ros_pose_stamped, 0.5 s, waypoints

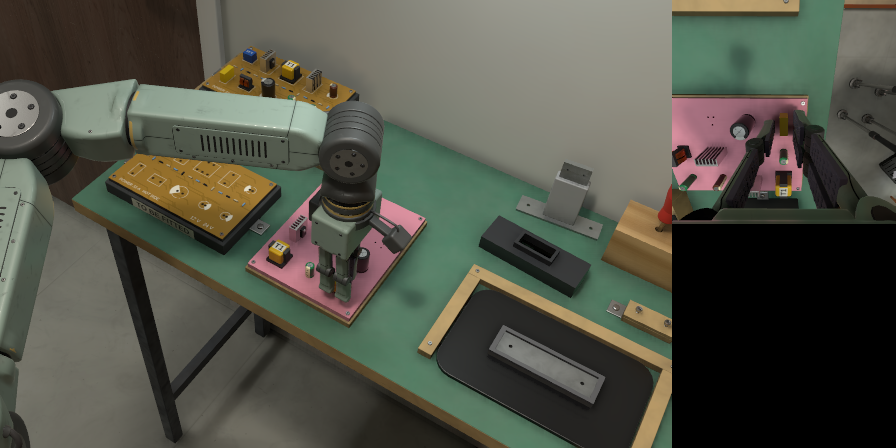R 721 -20 913, 0 0 -100, -98 -22 0, 23. Camera 250 -435 1728, 49 45 -75, 71 -71 4
pose: {position: {x: 0.7212, y: -0.0201, z: 0.9126}, orientation: {x: -0.780, y: 0.626, z: 0.000, w: 0.001}}
gripper: {position: 0.0231}

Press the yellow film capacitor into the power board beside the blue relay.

pose: {position: {x: 0.7210, y: -0.0195, z: 0.9018}, orientation: {x: -0.780, y: 0.626, z: -0.001, w: 0.001}}
